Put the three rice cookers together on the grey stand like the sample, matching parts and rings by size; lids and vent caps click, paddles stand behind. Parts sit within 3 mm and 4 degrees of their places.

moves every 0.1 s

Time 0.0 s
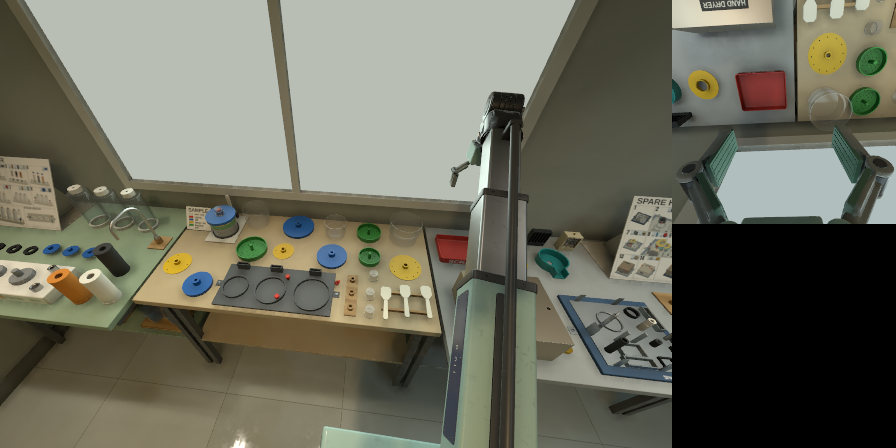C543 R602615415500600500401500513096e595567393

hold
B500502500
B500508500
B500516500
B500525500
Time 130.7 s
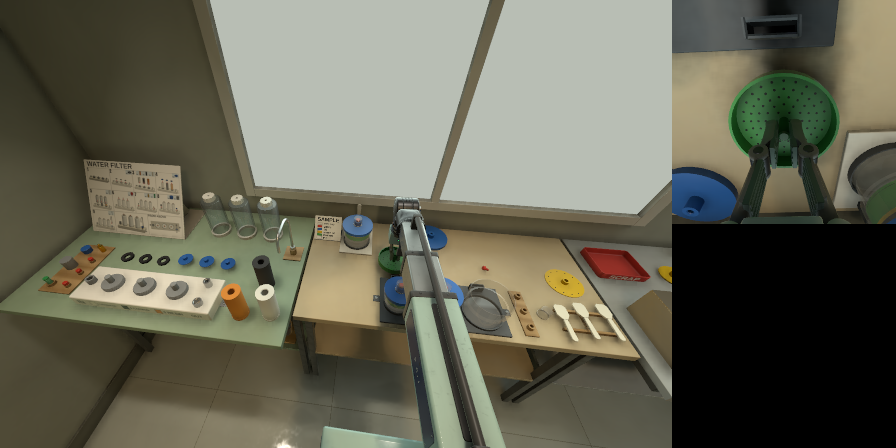C543 R556690412500600500401500513011e555632387

R507442494
R516437486
R526440478
R537452468
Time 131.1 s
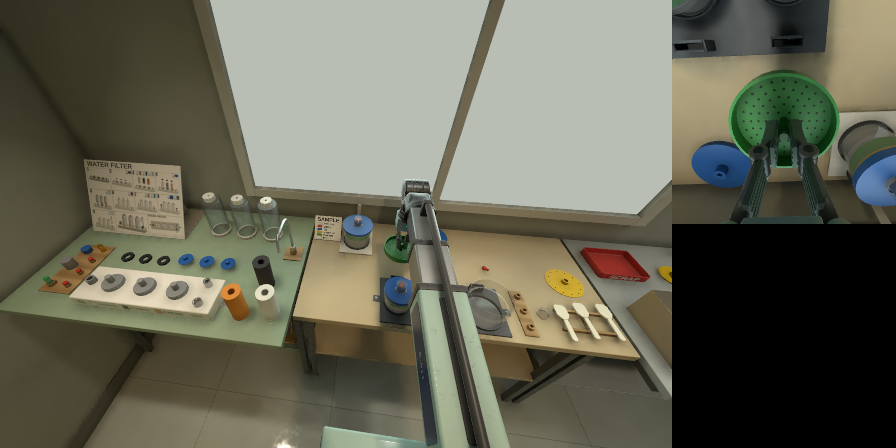C543 R560670409500600500401500512011e558616384

R545464461
R551476456
R554484454
R555488453500500499500
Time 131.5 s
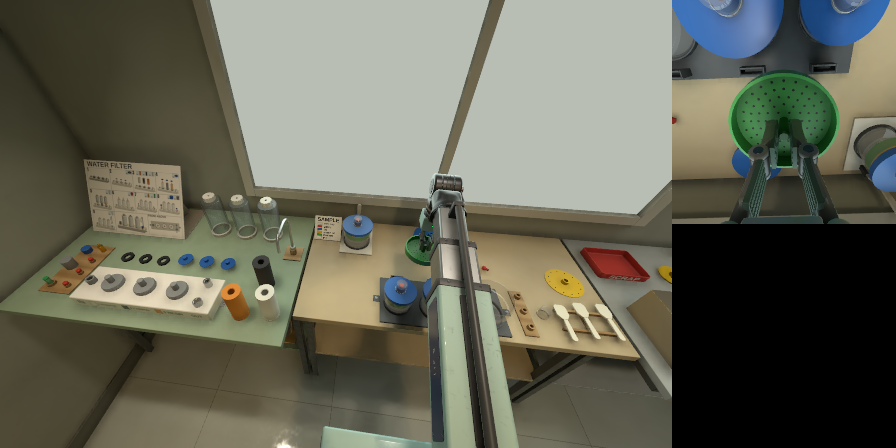C543 R576660395499600500401499512011e572607371

R555490453
R555490453
R556491453
R556492453
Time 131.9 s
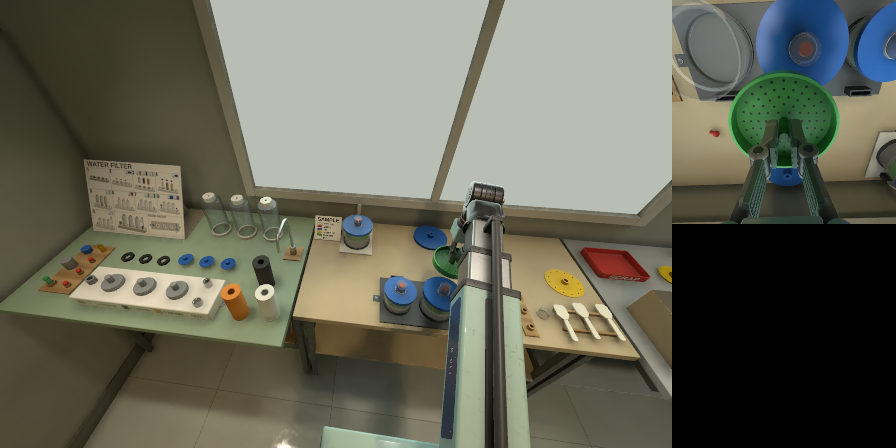C543 R594657380500600501401499512011e586605356

R555494453
R554501454
R550510457
R538520467
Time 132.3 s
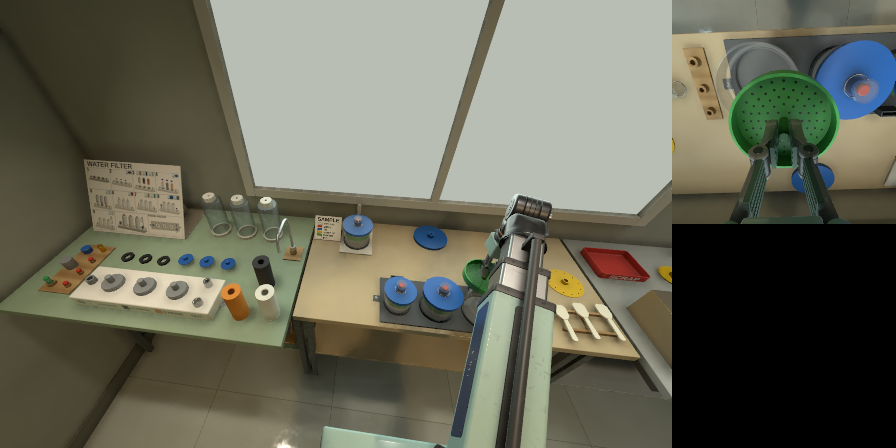C543 R612656365499600501401499512011e601605343

R524524479
R511519491
R504511497
hold
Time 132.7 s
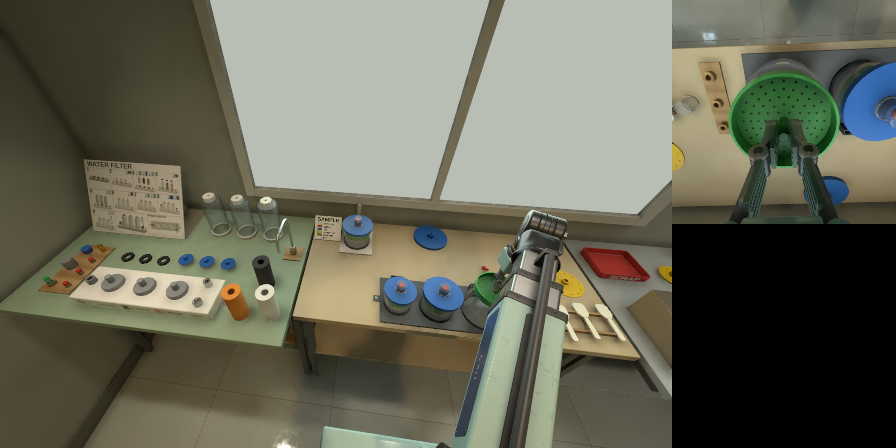C543 R619663359500600500401500512011e605610338

R500501500
hold
hold
R500506500
R500511500
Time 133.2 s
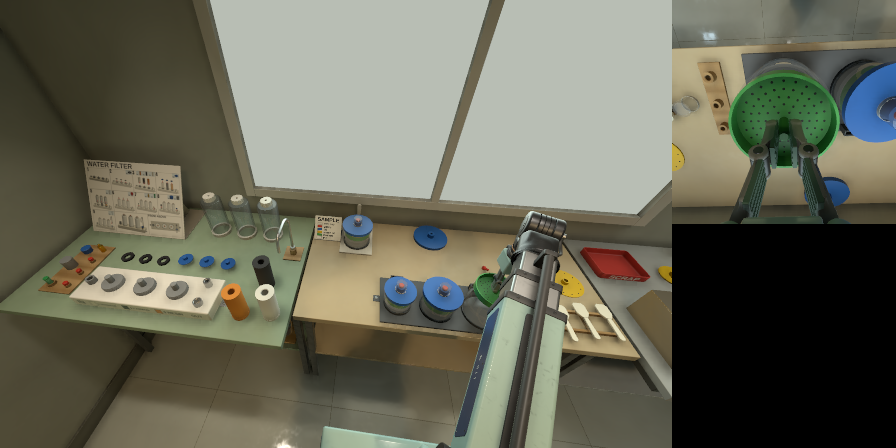C543 R619664359500600500401500512011e605611338

R500515500
R500514500
R500515500
R500518500
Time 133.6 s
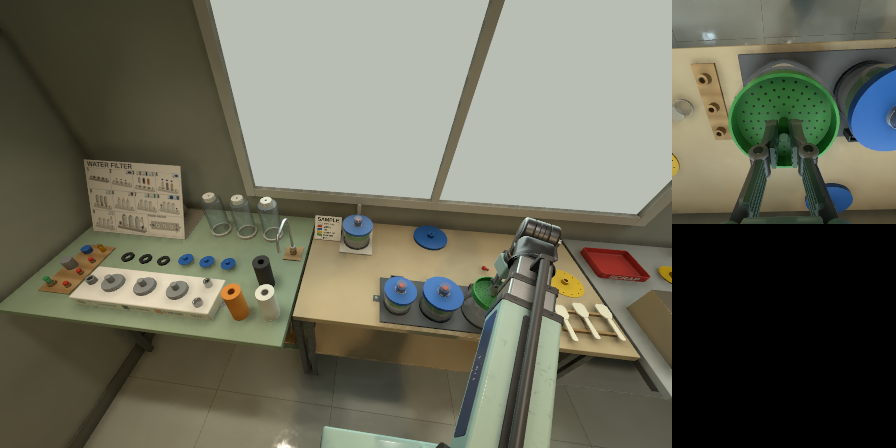C543 R619669359500600500401500512011e605615338

R500520500
R500520500
R500517500
R500514500
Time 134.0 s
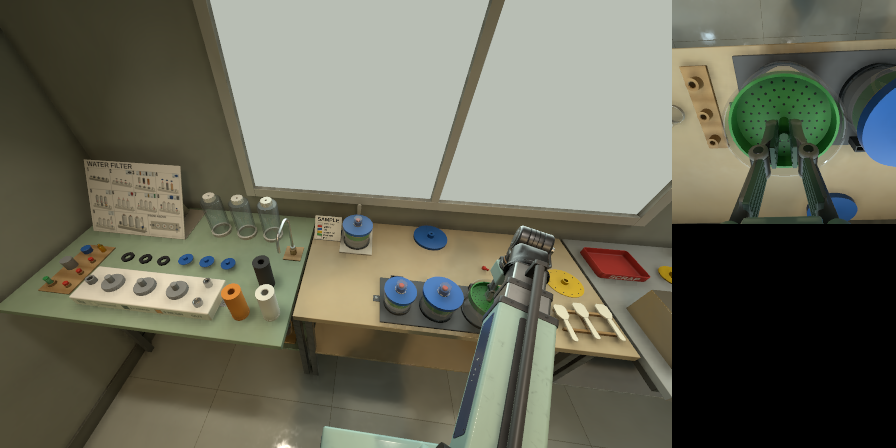C543 R619676359500600500401500512011e605620338

R500508500
hold
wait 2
R500500500500500500515
hold
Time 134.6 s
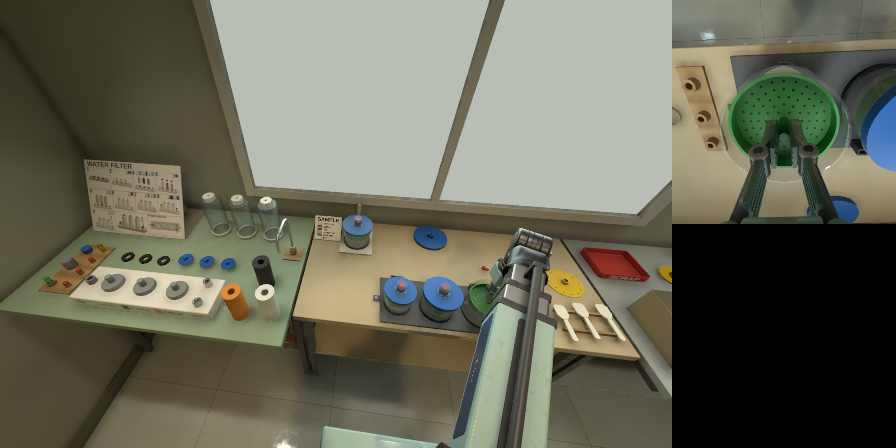C543 R619677359500600500401500512011e605622338

hold
hold
hold
hold
R500488500
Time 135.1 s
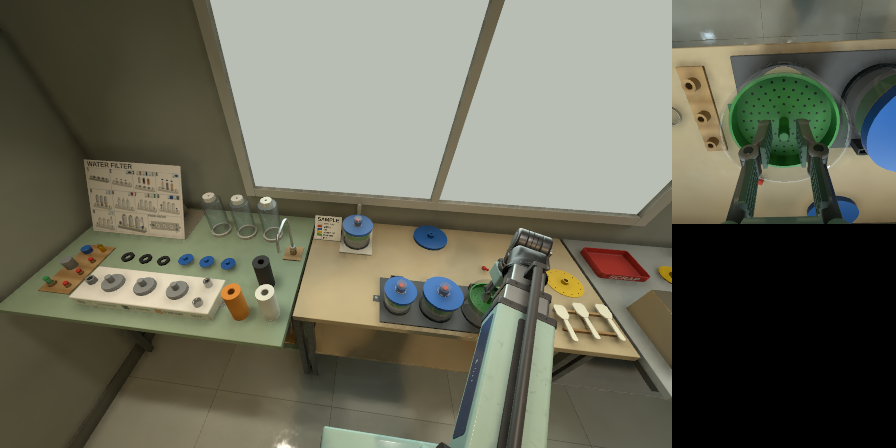C543 R619677359500600500401500512026e605622338

R502474501
R511460504
R524456509500500500518
R542467515
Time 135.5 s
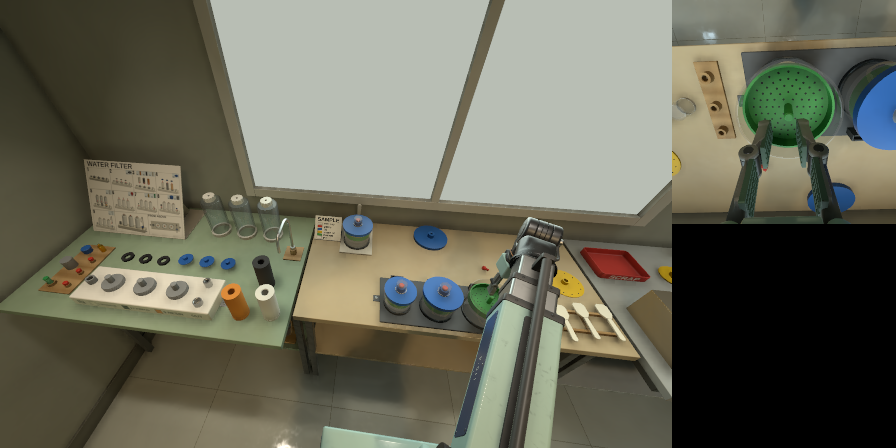C543 R622667360500600501401500512026e608613339

R556484519
R564502522
R567512522
R566517522
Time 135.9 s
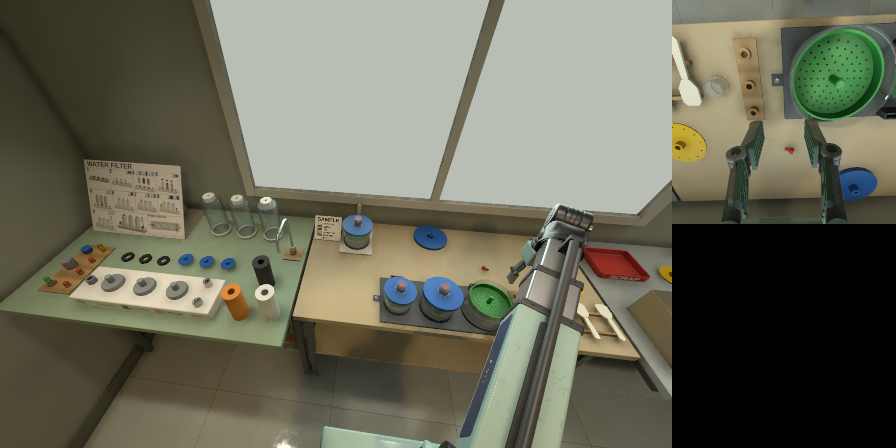C543 R641664367500600500401500512044e625611347

R566518522
R566520522
R566519523
R566519523
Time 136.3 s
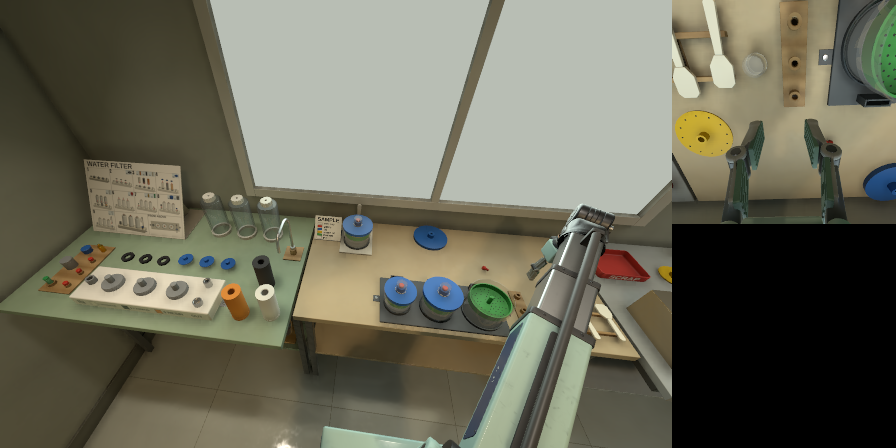C543 R663670374500600500401500512044e646616355

R566519523
R566519522
R566520522
R565520522
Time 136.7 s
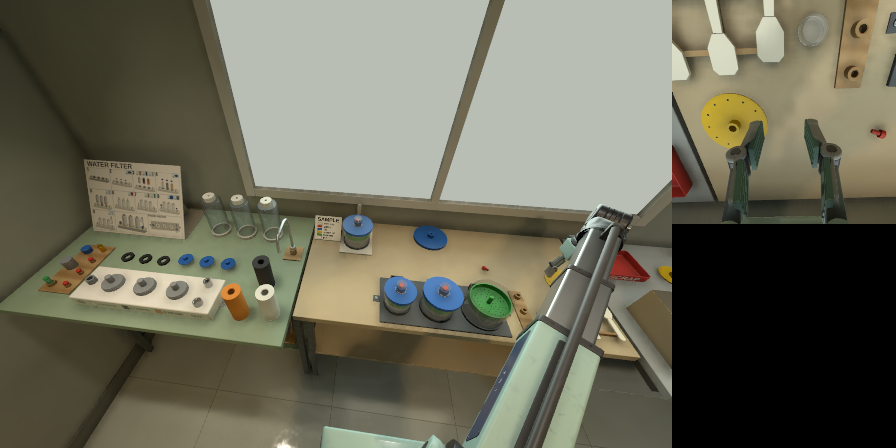C543 R684677381500600500401500512044e667621364

R562518521
R553516518
R541512514
R524507508
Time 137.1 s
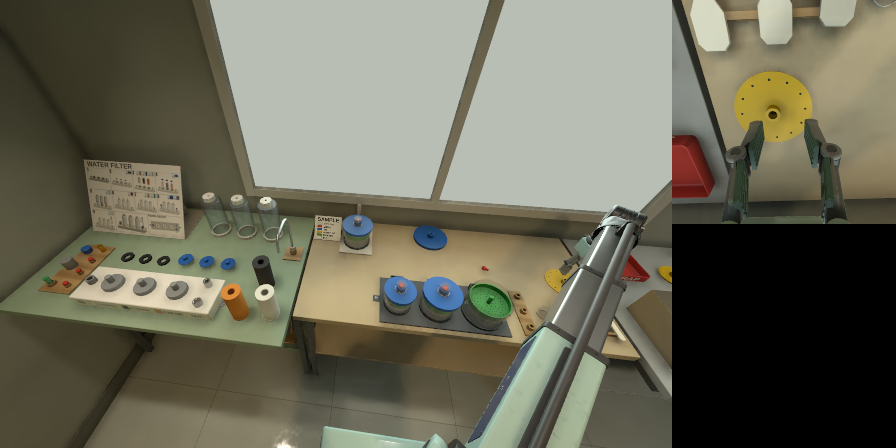C543 R703682388500600500401500512044e684626371

hold
hold
hold
hold
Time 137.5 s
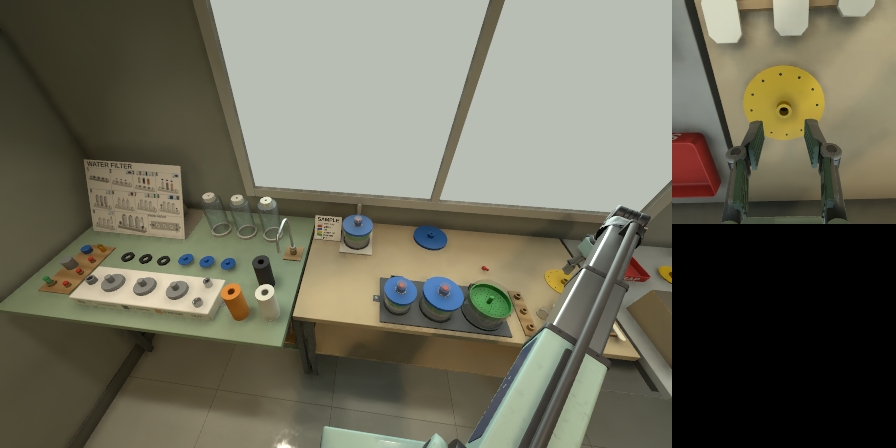C543 R706683389500600500401500512044e687626372

R500508501
R501517501
R501527501
R500531500
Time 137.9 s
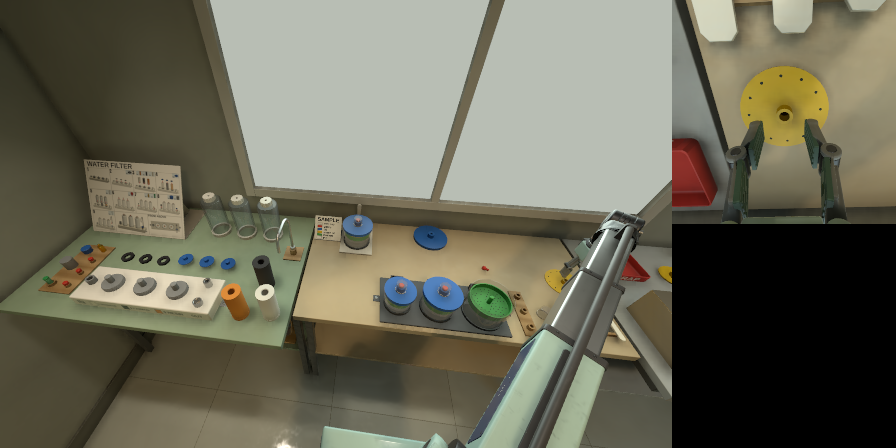C543 R706689389500600500401500512044e687630372

R500529500
R500524500
R500515500
R500507500
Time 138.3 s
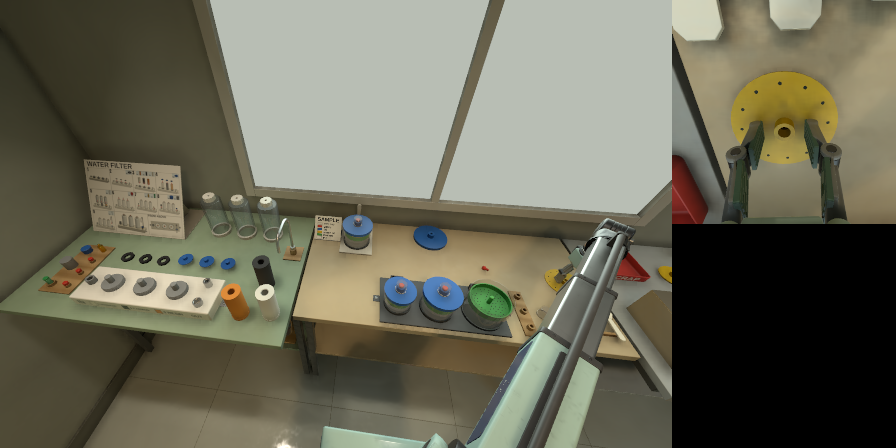C543 R706696389500600500401500512044e687638372

hold
R500500500500500500470
hold
hold
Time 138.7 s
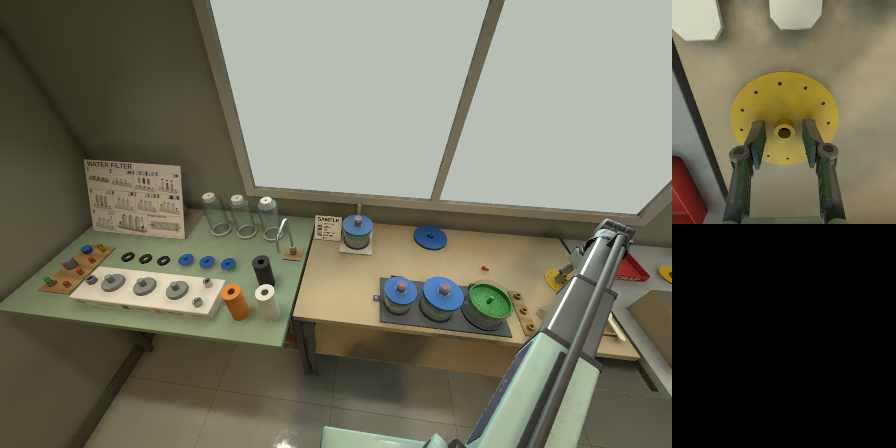C543 R706696389500600500401500512031e687638372

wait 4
R500500500500500500490
hold
hold
hold
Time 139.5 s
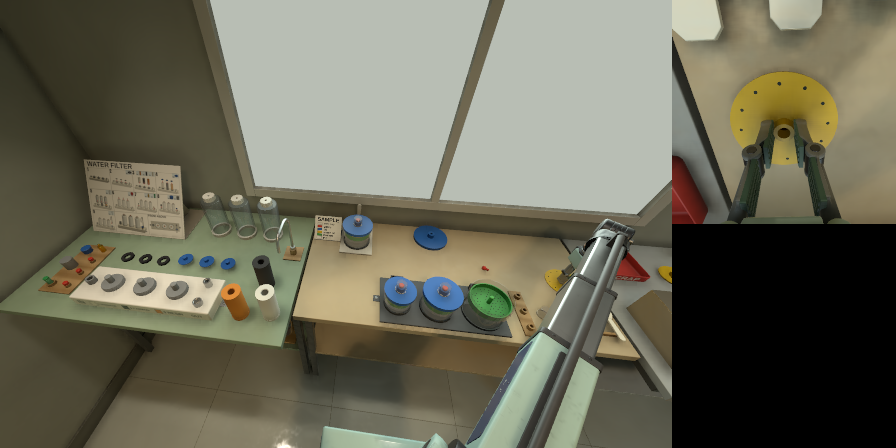C543 R706696389500600500401500512021e687638372

hold
hold
R497489499
R491477497
R475467491
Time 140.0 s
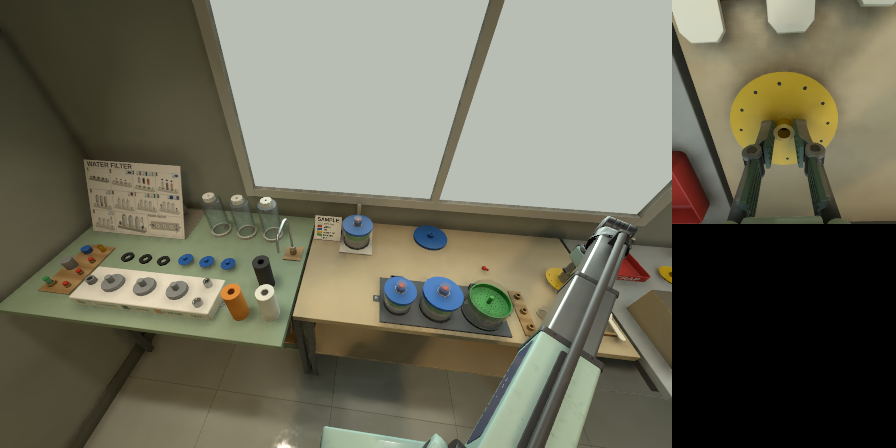C543 R704692388500600500401500512021e686636372

R460464486
R446467481
R440470480
R437474478
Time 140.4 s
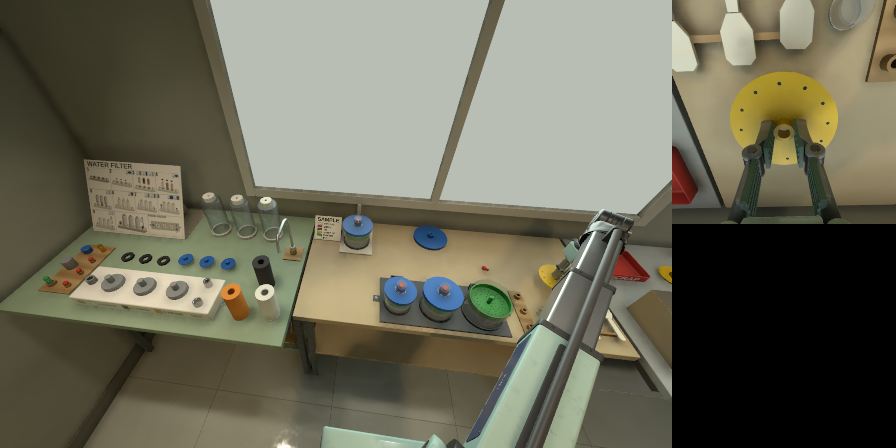C543 R687681383500600500401500512021e671626366

R437476478
R436476478
R435477478
R436477478
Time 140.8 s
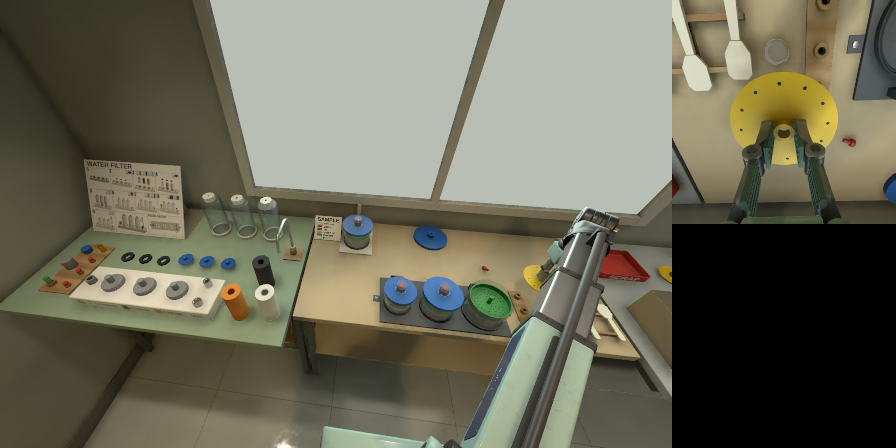C543 R666673375501600500401500513021e651619358

R436477478
R437477478
R436477479
R436478478
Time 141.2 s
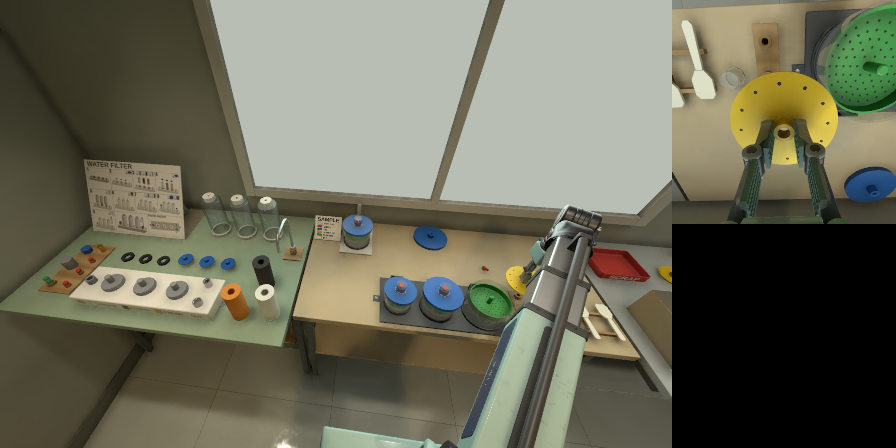C543 R645666368501600500401500513021e631613349

R435480478
R436487477
R439496479
R453509484
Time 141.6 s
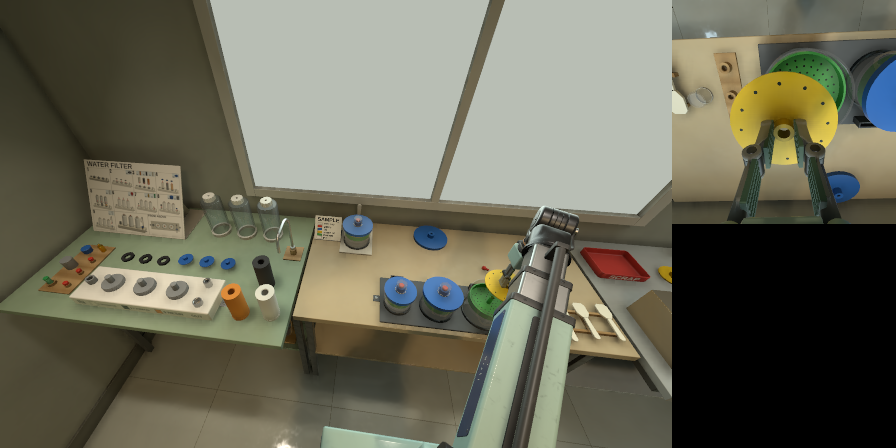C543 R624662361501600500401501512021e612609341

R470518490
R486517495
hold
hold
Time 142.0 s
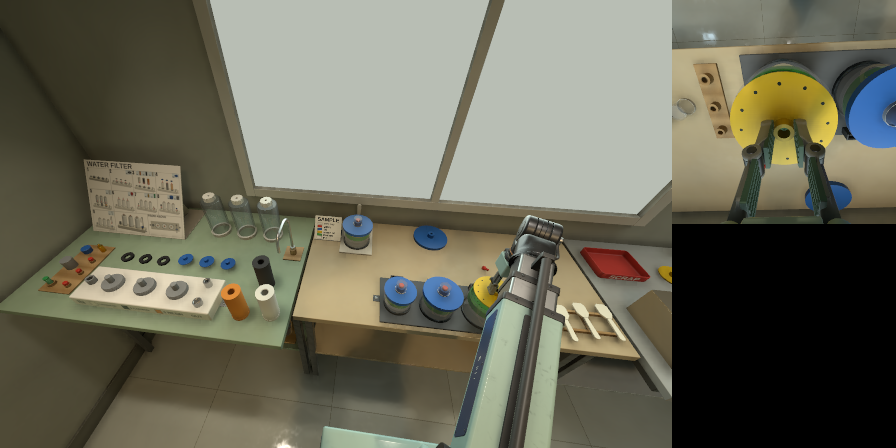C543 R619667359500600500401500512021e605613338

hold
hold
R500506500
R500512500
R500515500
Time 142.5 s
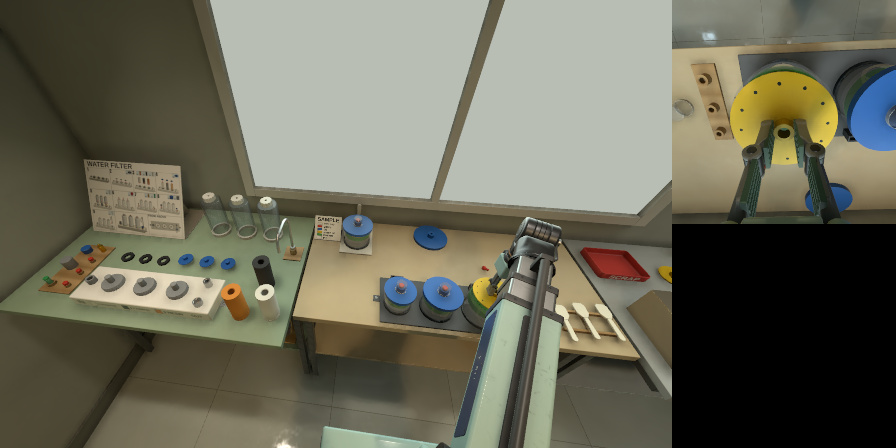C543 R619669359500600500401500512021e605614338

R500514500
R500512500
R500511500
R500510500
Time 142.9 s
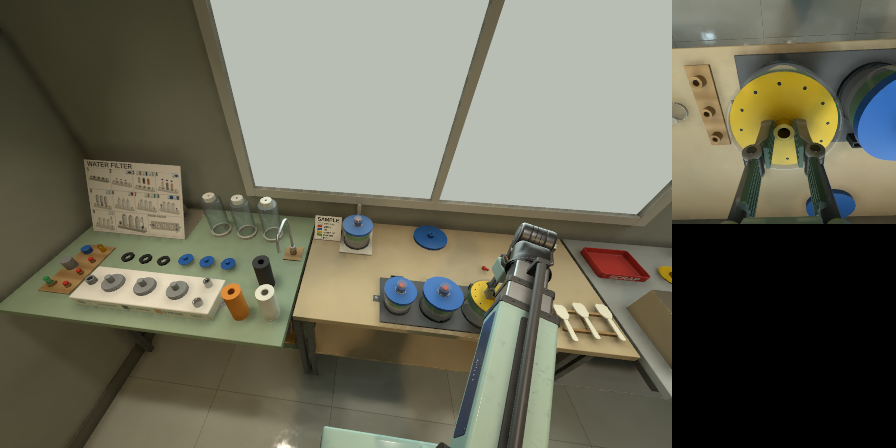C543 R619673359500600500401500512021e605618338

R500509500
R500506500
hold
R500501500
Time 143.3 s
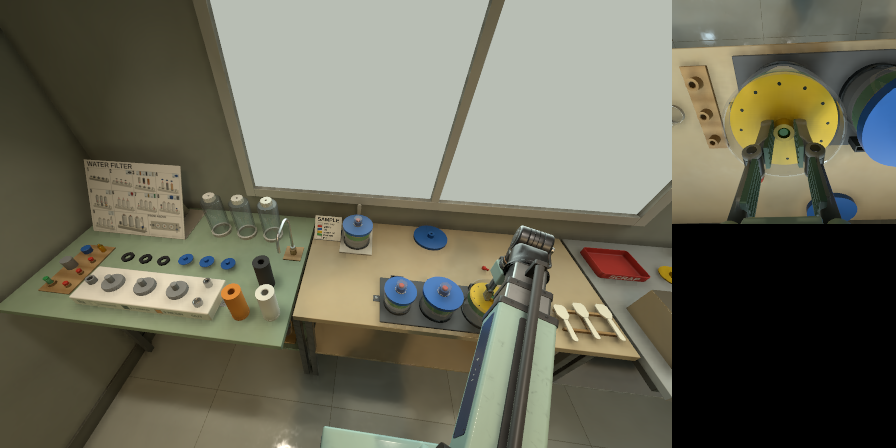C543 R619675359500600500401500512021e605620338

hold
hold
R500500500500500500514
hold
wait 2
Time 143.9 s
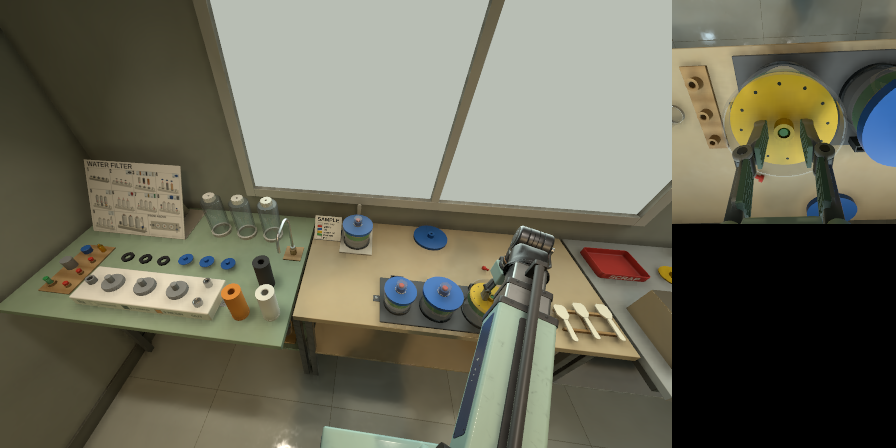C543 R619675359500600500401500512035e605620338

hold
hold
R500487501
R499475505
R495468522
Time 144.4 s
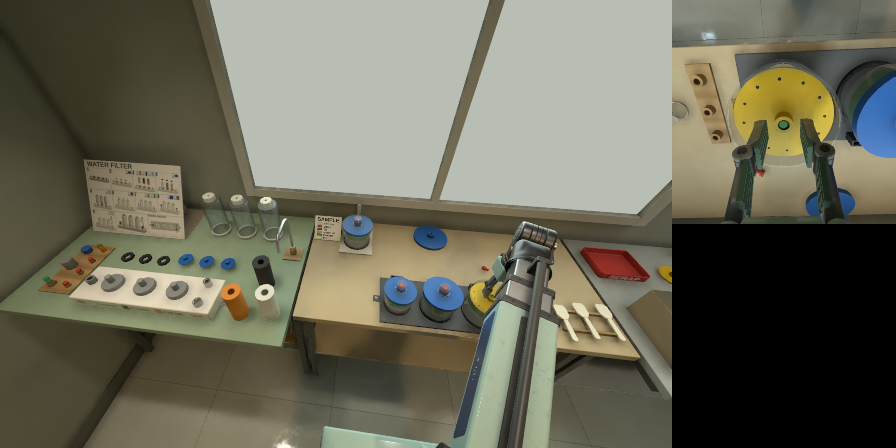C543 R619670360500600500401500512035e605617338

R491473541501500500513
R488486559
R486499567
R485509570501500500500
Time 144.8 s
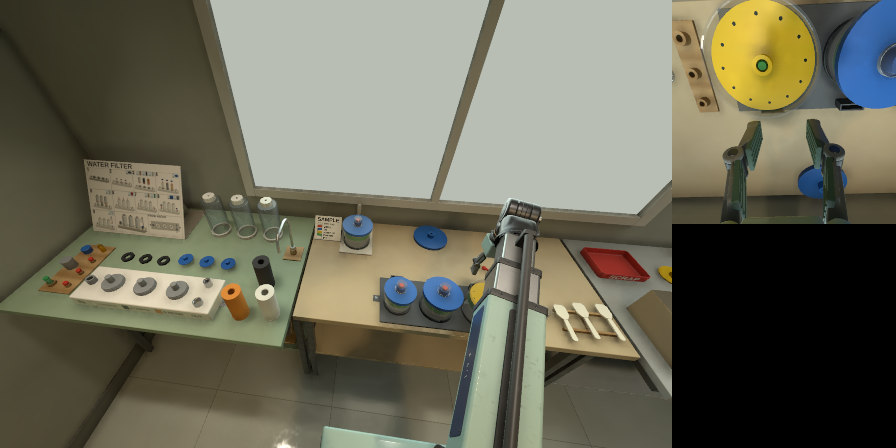C543 R615666378500600501401500512048e603612353

R484515571
R484517570502500500500
R485517570
R485517570502500500500
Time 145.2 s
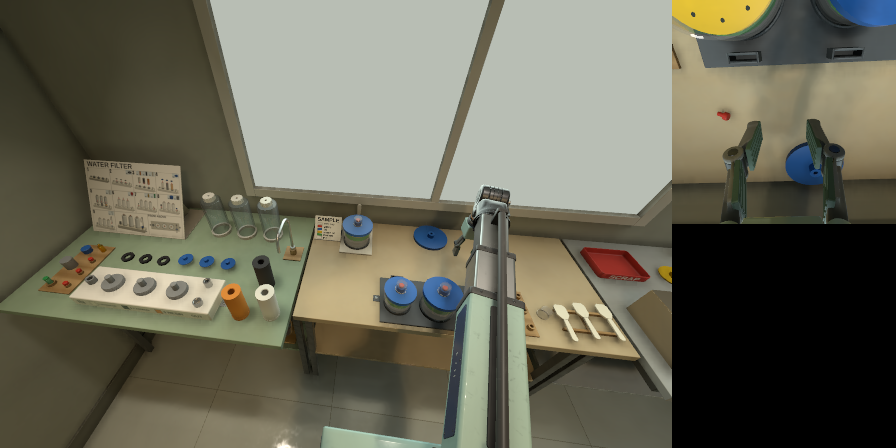C543 R610671402501600502401500512048e600616374

R485517570
R484517571502500500500
R485517570
R485517570
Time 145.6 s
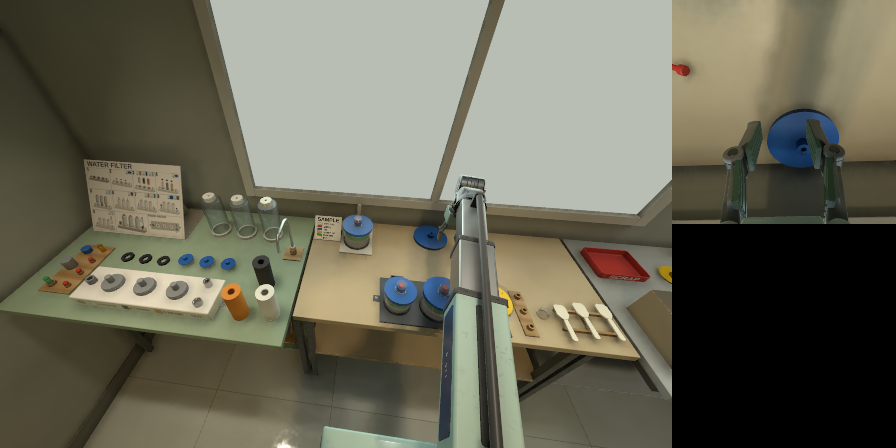C543 R605677425501600503401500513048e597621396

R486516567502500500500
R487514557
R490511543
R494507526
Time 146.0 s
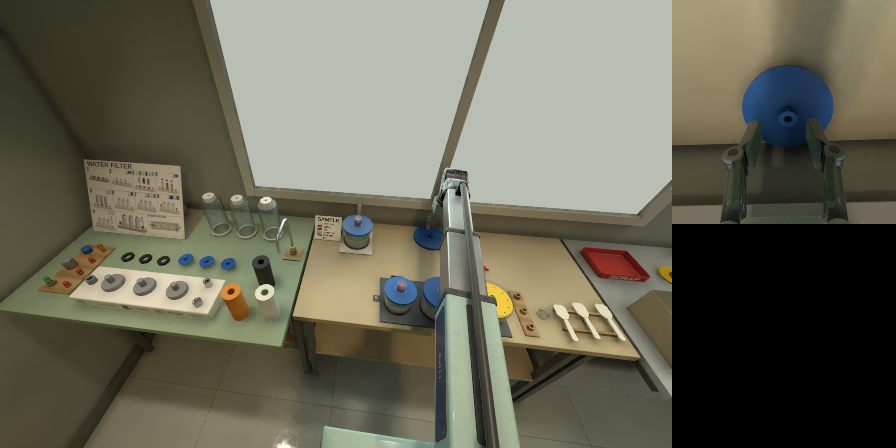C543 R601682443501600505401500513048e593625415

hold
hold
hold
R500499500
hold
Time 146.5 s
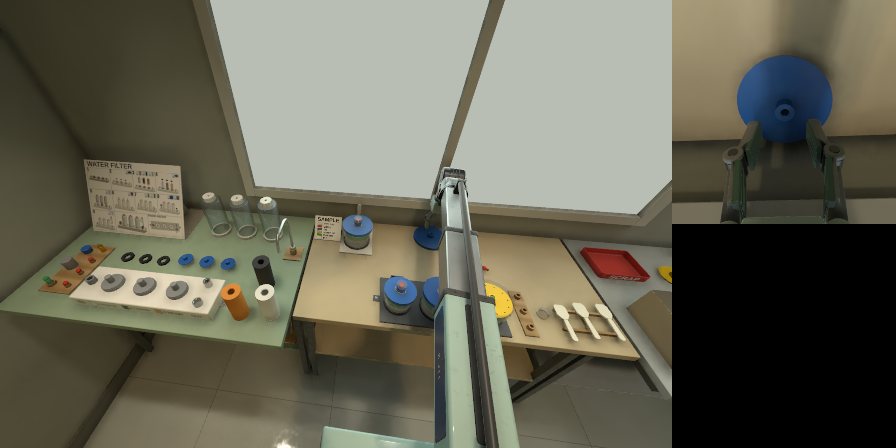C543 R600682445501600505401500513048e593626418

hold
R500500500
hold
R501500500
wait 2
R500508500
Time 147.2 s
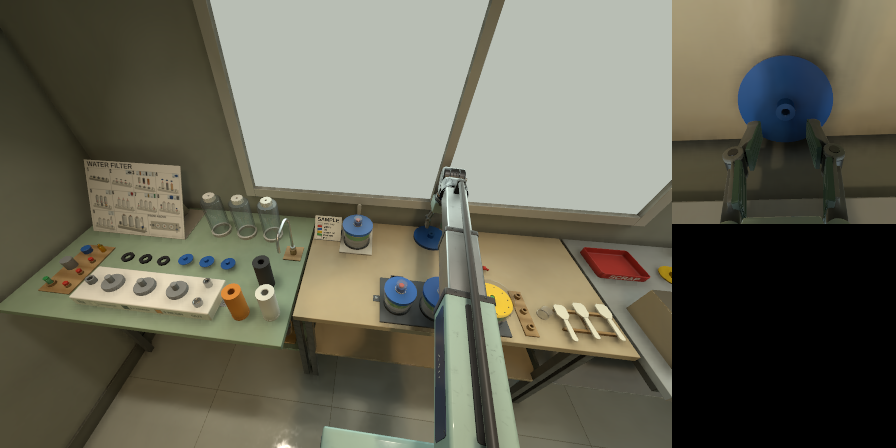C543 R601682445501600505401500513048e593625418

R499517500
R499525499
R499528499
R499526499
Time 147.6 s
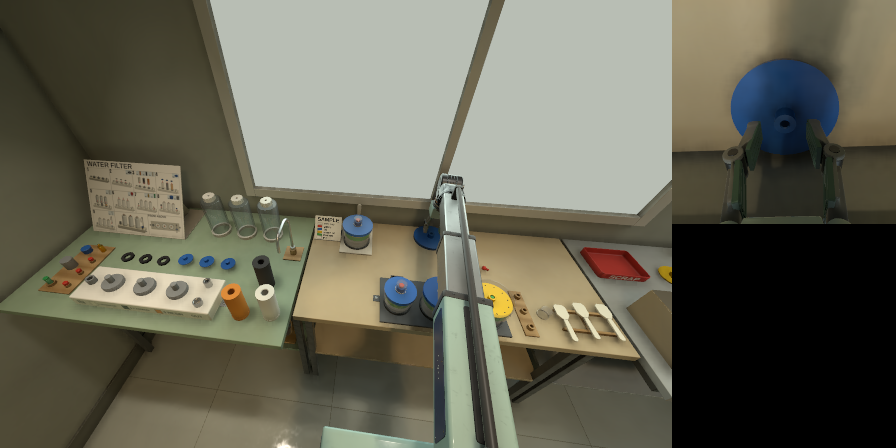C543 R600690445501600505401500513048e593631418

R500522500
R500514500
hold
hold
